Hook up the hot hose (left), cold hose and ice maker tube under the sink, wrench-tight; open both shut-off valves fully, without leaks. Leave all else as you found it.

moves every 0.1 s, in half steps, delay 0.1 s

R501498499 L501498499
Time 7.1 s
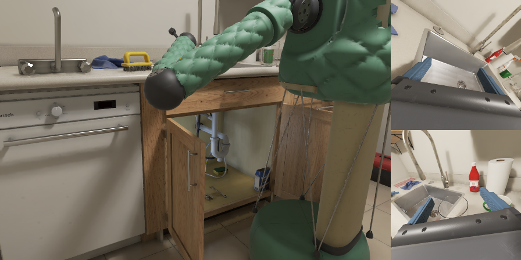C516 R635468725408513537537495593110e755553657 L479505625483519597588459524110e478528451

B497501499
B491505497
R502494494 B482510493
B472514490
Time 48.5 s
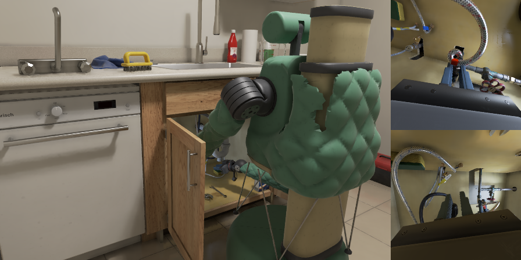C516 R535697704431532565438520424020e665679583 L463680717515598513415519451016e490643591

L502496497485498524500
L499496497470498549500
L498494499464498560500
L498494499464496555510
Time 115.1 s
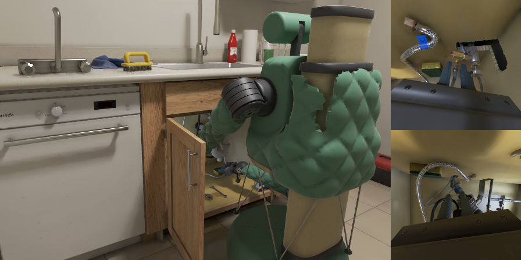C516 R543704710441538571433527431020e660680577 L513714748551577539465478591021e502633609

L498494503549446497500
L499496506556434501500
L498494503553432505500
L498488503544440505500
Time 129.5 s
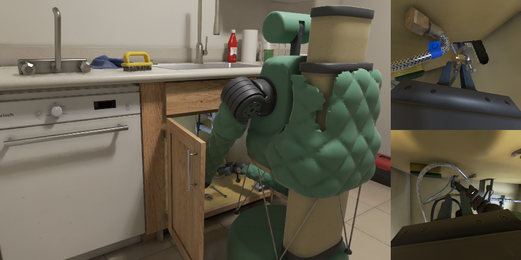C516 R543704710441538571433527431020e660680577 L512713749519549585429447546021e507658581

L500494500523456505486
L501498498512474503500
L501500498499498502500
L502498501477528500500e410480517
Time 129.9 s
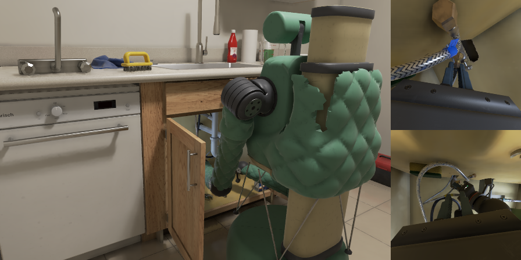C516 R543704710441538571433527431020e660680577 L512713749496538592423440522012e532665577

L503502499459550498500
L504504498447564498495e355420575
L503504495443570498500
L503502495448564496500
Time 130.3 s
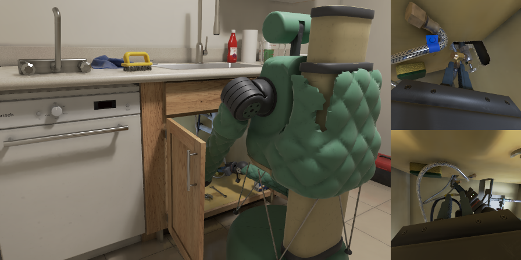C516 R543704710441538571433527431020e660680577 L513713749529564571438456565013e508656583

L503502495462550498500
L502500497468542499500
L502500497474536500510
L502498497484522500509
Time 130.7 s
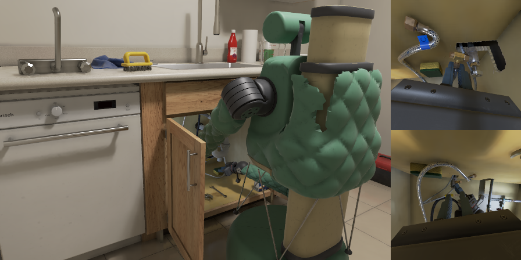C516 R544704710441538571433527431020e660680577 L513714748551578536466480592021e502636606

L501492498498504499500
L498494499518482497500
L499494502535466493500e480592403
L499496502543458491500
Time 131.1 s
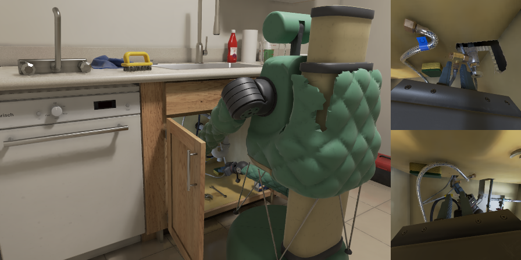C516 R543704710441538571433527431020e660680577 L513714748551576540464477590021e502633609

L500494504549446497500
L498494503556434501500
L497492501552434503500
L496490502539444505500
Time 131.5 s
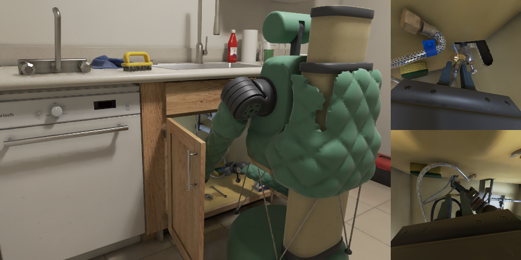C516 R543704710441538571433527431020e660680577 L513714749528555579434451557021e505654585

L500490504531448507500
L501492503524456507486e643532489
L503496499512474503500e587514499
L498498499497498501500e510498506
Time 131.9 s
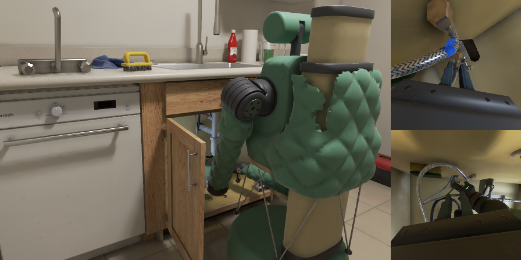C516 R543704710441538571433527431020e660680577 L512713749497539592423440523013e528665577

L500500500478526498500e414478518
L503502499459550498500e352450538
L504504498447564498495
L503506495443572498500e397394611
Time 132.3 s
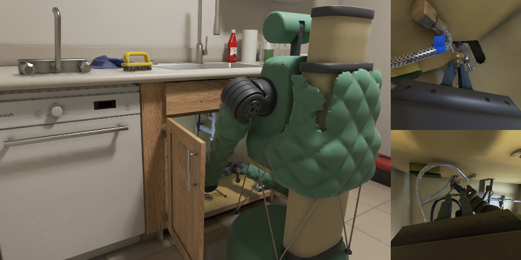C516 R543704710441538571433527431020e660680577 L513713749519556581431449551013e516661579

L503504495450564498500
L503502495459552498500
L502500497468542499500
L500500496472536499510
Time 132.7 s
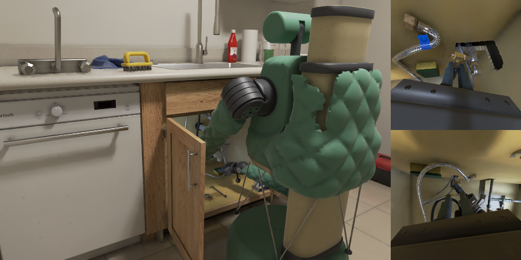C516 R544704710441538571433527431020e660680577 L513714748548576543460475588012e501641601

L500498496484520500509
L501498498500502500500
L499496502520482498500
L500492504535468493500e480588406
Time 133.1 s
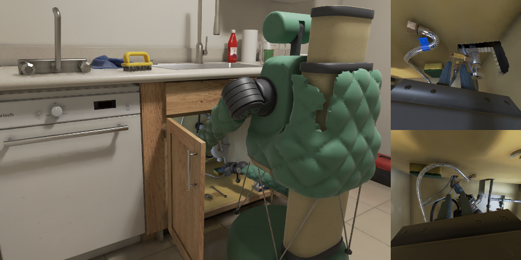C516 R543704710441538571433527431020e660680577 L513714748553579532469482594021e503629613

L497496501543458491500e490600390
L498494503551444496500
L498494503556434501500
L496492502551436505500
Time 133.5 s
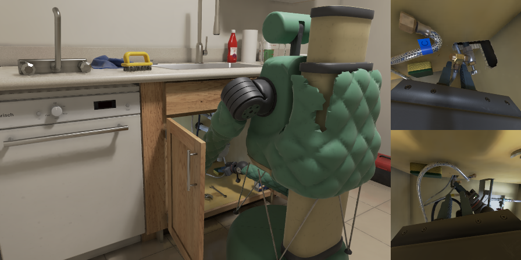C516 R543704710441538571433527431020e660680577 L513714748537562569441458569021e501649591

L499492502539442505500
L500488504529450506500
L502494501523456505486e643530489
L498498499514474504500
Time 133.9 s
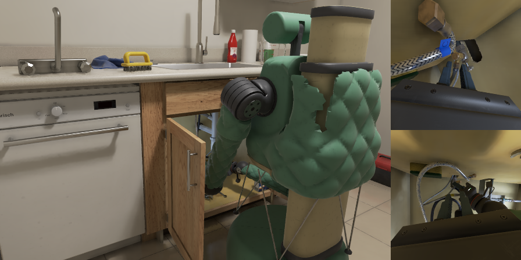C516 R543704710441538571433527431020e660680577 L512713749507543590425443533021e521663577

L500500500499498502500
L502500501477526500500e416478519
L503502499459550498500e360450541
L504504498447564498495
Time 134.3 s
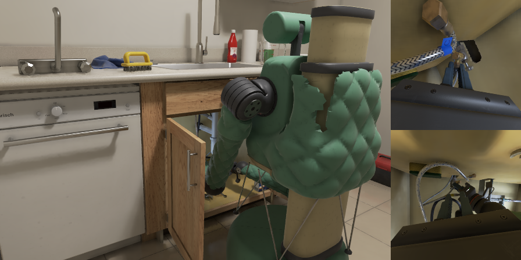C516 R543704710441538571433527431020e660680577 L512713749508548587426444538012e524664577

L503506495443570498500
L503504495447566498500
L502502497459552498500e500402619
L502502497468542499500
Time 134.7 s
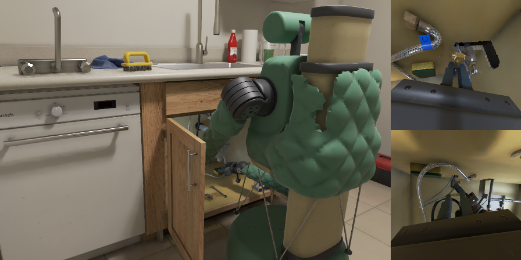C516 R544704710441538571433527431020e660680577 L513714748544574551454470583012e501645595

L502500497472536499500
L502500497484522500500
hold
L499498497
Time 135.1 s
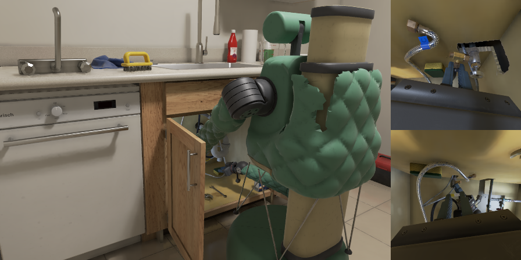C516 R543704710441538571433527431020e660680577 L513714747553580529472484595012e504628614

hold
hold
hold
hold
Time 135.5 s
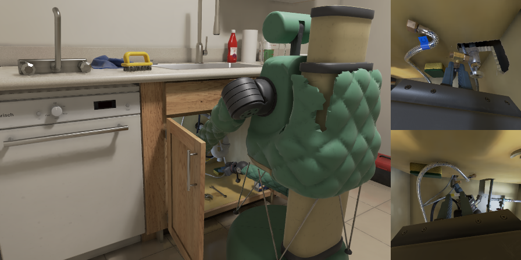C516 R543704710441538571433527431020e660680577 L513714748553580529472484595012e504628614

hold
hold
hold
hold
